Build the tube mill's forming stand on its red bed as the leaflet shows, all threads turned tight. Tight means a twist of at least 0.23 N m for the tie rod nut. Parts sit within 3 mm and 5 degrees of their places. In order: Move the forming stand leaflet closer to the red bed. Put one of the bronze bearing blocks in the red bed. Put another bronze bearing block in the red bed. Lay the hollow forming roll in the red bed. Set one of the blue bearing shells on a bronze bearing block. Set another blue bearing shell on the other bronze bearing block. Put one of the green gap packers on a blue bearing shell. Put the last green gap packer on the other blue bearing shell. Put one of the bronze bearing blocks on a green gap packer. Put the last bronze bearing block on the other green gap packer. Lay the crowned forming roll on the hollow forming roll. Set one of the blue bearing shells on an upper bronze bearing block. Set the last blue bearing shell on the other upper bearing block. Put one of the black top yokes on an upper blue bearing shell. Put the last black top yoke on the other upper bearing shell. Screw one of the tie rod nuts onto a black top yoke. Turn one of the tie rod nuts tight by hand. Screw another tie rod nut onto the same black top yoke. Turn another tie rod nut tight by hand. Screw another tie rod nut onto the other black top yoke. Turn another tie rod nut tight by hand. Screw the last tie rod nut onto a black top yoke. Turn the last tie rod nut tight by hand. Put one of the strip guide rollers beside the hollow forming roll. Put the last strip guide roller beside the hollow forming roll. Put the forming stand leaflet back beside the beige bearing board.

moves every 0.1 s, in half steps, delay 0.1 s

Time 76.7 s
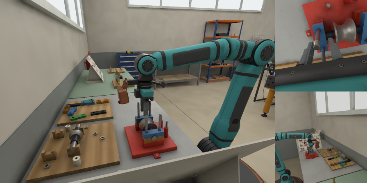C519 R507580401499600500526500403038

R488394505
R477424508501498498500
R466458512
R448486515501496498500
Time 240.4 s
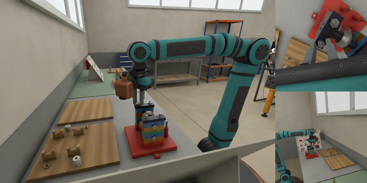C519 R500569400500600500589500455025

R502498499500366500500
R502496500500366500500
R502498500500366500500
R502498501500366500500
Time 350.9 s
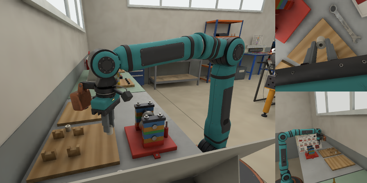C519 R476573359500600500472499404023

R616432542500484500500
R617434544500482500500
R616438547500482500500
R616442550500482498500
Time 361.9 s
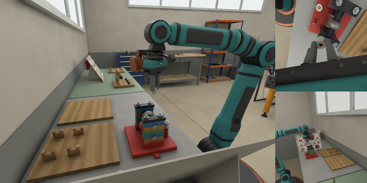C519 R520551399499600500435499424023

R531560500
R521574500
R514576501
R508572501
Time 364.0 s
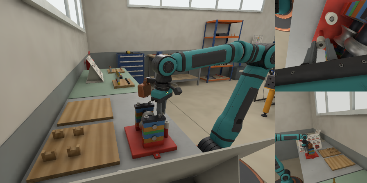C519 R527584399500600500435500424023

hold
hold
hold
R501500502500500500510
R501500502500500500509
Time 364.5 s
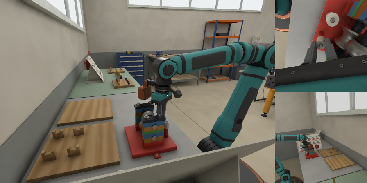C519 R527586399500600500435500424023

hold
hold
R502482499
R502458499
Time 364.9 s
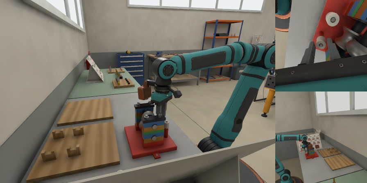C519 R527586399500600500435500424032

R504430489502496499500
R504410470506490498500
R505404444512480498500
R505410418516472500500
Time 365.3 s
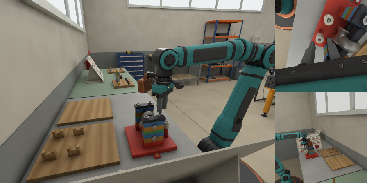C519 R527574395500600502438502422032

R506422400518466501500
R506432389520464501500
R505436384523462502500
R506440383523462504500
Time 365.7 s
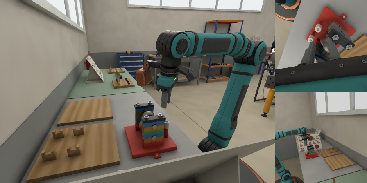C519 R527560378498599514455511412032

R506440382522462505500
R506438383521462504500
R503440380519464506500
R503442380519464509500
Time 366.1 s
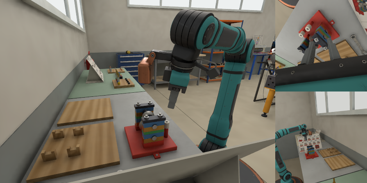C519 R528549357490596526476523406032

R503444378519464510500
R502446378518464511500
R502450375518464512500
R502456373517464515500
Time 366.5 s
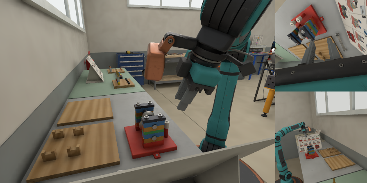C519 R528540336477591534495533406032

R502462372517464515500
R500468372516466516500
R501476386513470515500
R501486410509476511500
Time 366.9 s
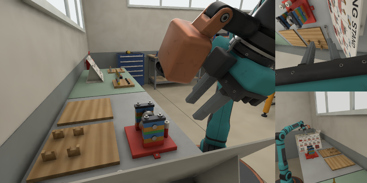C519 R528533313461585536511543411032

R502496430507480509500
R501506433505482509500
R500522439504484509500
R502540451503488507500
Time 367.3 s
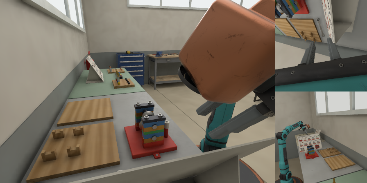C519 R528533299452580535519548415032

R500542473503492505500
R500526490
R502508499500498502500
hold
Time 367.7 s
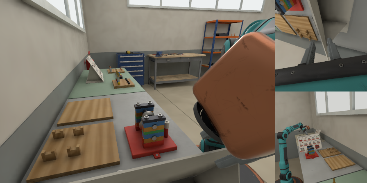C519 R528539294448578534522551417032

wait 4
R501496504
hold
hold
hold
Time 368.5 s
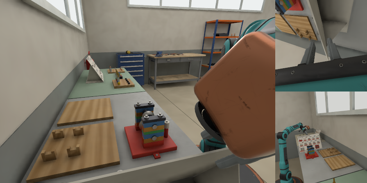C519 R528539294448578533522550416032

R494510509
R486522515
R479532519
R477534519
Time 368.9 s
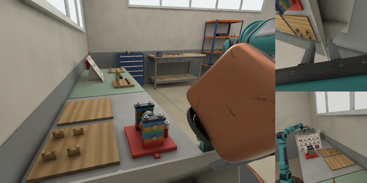C519 R526542295448578533522550416032

R477532517
R480530515
R487518511
hold
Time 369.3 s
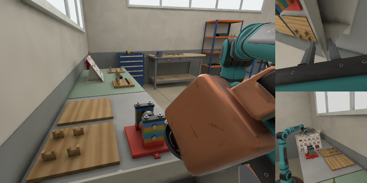C519 R522548298448578533522550416032

R499500504
hold
hold
R501498502500500500469
hold
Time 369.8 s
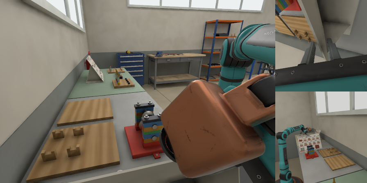C519 R522549298448578533522550416032

hold
hold
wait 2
R503492503
R503474503496500499500
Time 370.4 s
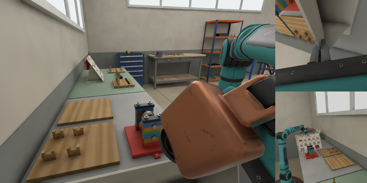C519 R522549298448578533522550416003

R504450501492500498500
R502418499479502493500
R503394497468502489500
R503374495458502487500
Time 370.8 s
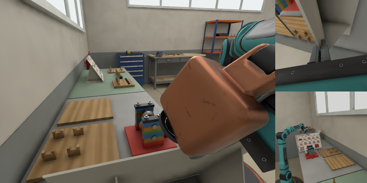C519 R522542297450581529523545414003

R505366497454500488500
R502364501453502490500
R500366506453504492500
R495368519454508494500
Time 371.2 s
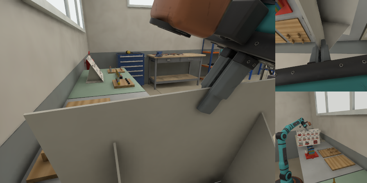C519 R522520296459591505525517405003

R491374537456512495500
R484388562461516499500
R476408585467522501500
R470438608477526502500
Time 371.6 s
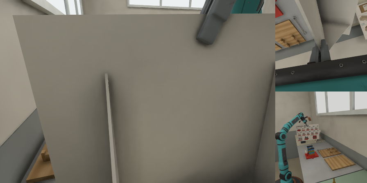C519 R521499301462591483518489402003

R465464622488530500500
R464484631496532502500
R464492634498534500500
R465496634500534500500
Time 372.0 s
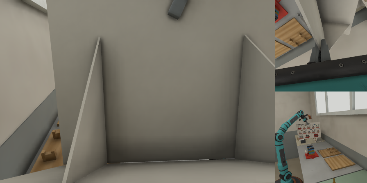C519 R514491321458589481501479402003

R466496636500534500500
R465498634500532500500
R466498635500532502500
R466498633500532500500
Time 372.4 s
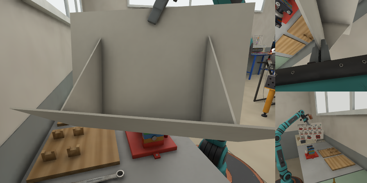C519 R508491345455589490481479404003

R466496634500534502500
R466496634500534500500
R466498634500534500500
R466498634500534500500
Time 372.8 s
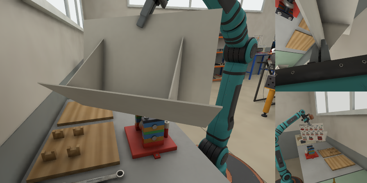C519 R501491368454589499462479410003

R465498633499532503500
R467496633499532503500
R467496632501532502500
R466498633500534500500
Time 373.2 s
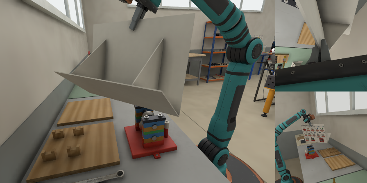C519 R495491392454589508445479420003

R466498632500534500500
R466498632500534500500
R467496634501534501500
R467498631501534501500
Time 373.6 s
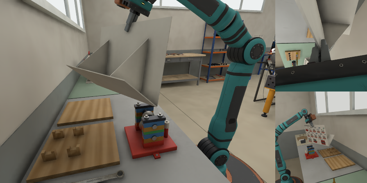C519 R488491415458589517429479433003

R467498632502532501500
R465498632500532500500
R467500633500532500500
R469512629502532497500
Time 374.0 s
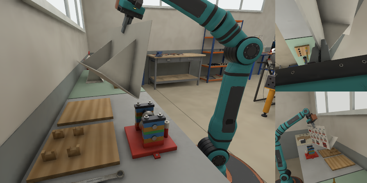C519 R482491439462589526417479448003

R473528624505532491500
R478558609506528478500
R483586591507522468500
R493608566510516461500
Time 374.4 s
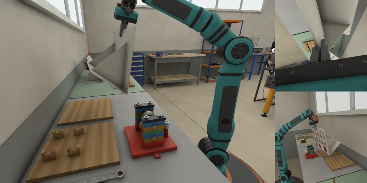C519 R477496461473590534407485465003

R502620545510510457500
R507624525512506454500
R510626515512502451500
R510628507516500452500
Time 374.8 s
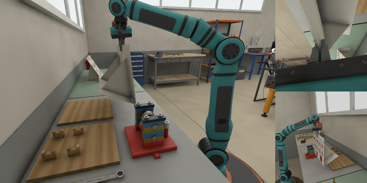C519 R476516471500591541405512473003

R512626503515500454500
R511614499514498458500
R507596498511498466500
R505568497508498479500
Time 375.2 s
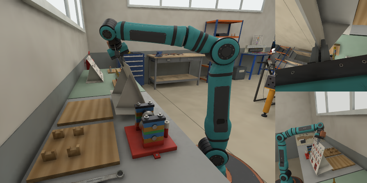C519 R478538472525583550412541476003

R505542497503500490500
R505518497
hold
hold
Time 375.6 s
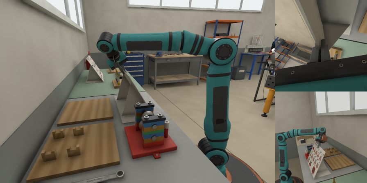C519 R478548472532579552416549477003

hold
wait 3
R504496495
R504498493
hold
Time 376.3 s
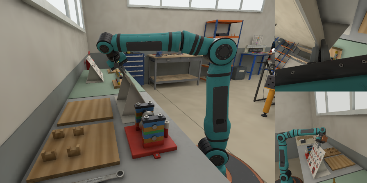C519 R478549472532579553416550477003

hold
hold
R502498499500500500531
hold
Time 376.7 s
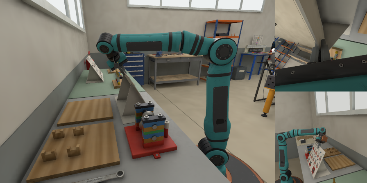C519 R478549472532579553417550477004

hold
hold
R502496499
R498486491
R492474483
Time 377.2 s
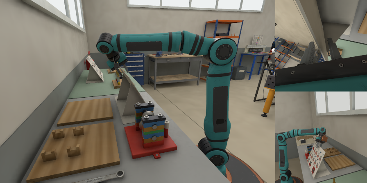C519 R478549472532579553417550477034

R487460473
R483452470
R487440473
R491430481
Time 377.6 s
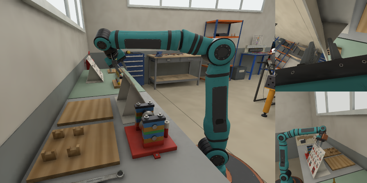C519 R476543468532579553417550477034

R499432489
R501440496
R502462499
R502480499
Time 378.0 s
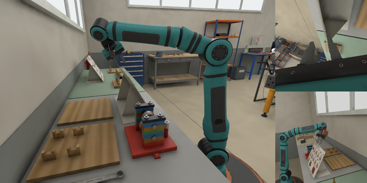C519 R475532466532579553416550477034

hold
hold
hold
hold
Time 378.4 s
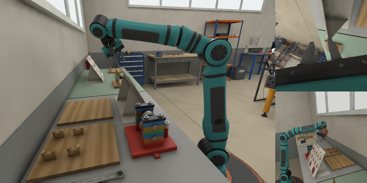C519 R475530465532579553417550477034

hold
hold
hold
hold
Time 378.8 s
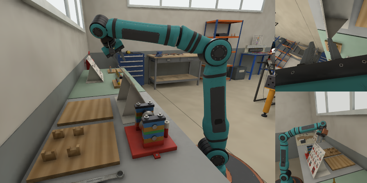C519 R475530465532579553417550477034

hold
hold
hold
hold
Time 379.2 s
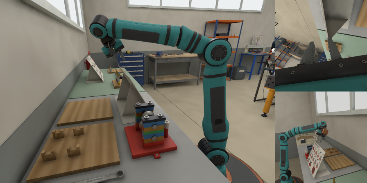C519 R475530465532579553417550477034

done
